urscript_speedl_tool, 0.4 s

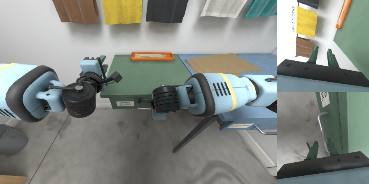R 79 390 272, 0 88 48, 0 -48 88, 32. L -145 186 361, 1 1 100, 1 100 -1, 30. Base. Head 0 45. Camera 1148, 0 71 71, 100 0 0

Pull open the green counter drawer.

speedl(in_tool([0.002, 0.001, 0.004, 0.02, 0.00, 0.00]), a=5) # right
rq_move(181) # right
speedl(in_tool([0.001, 0.000, -0.001, 0.01, 0.01, 0.00]), a=5) # left
rq_move(186) # left
set_base([0.000, 0.000, 0.000])
set_head([0.00, 0.00])
